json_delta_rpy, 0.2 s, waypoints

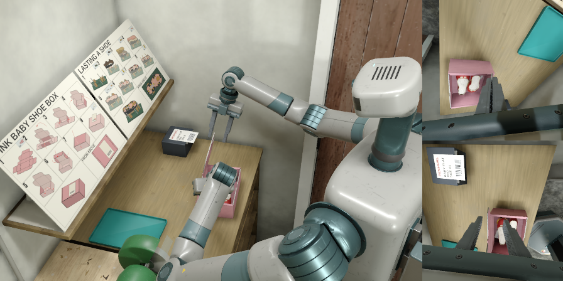R 767 -281 1079, 12 23 -96, -92 -34 -20, 50. L 628 -36 1027, 52 -18 -83, 58 79 19, 2. Base. Camera -138 740 2159, 53 -57 -63, -75 -65 -4

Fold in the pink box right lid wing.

{"right": {"position": {"x": 5.2, "y": 9.0, "z": -36.8}, "rotation": {"roll": -0.1, "pitch": 0.0, "yaw": -0.1}}, "left": {"position": {"x": 0.6, "y": 0.0, "z": -0.7}, "rotation": {"roll": 0.0, "pitch": 0.0, "yaw": 0.1}, "grip": 0.00}, "base": {"forward": 0.1, "left": -0.1, "turn_left": 0.0}}
